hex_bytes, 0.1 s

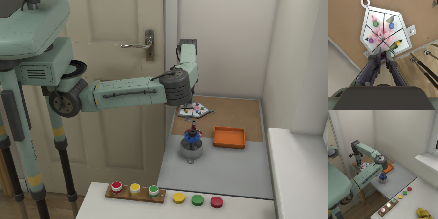R 93 842 1393, 0 100 0, -61 0 -79, 10. Base. Camera 883, 0 54 84, 100 0 0

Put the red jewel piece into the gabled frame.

8017F7817800800800F1B800800800
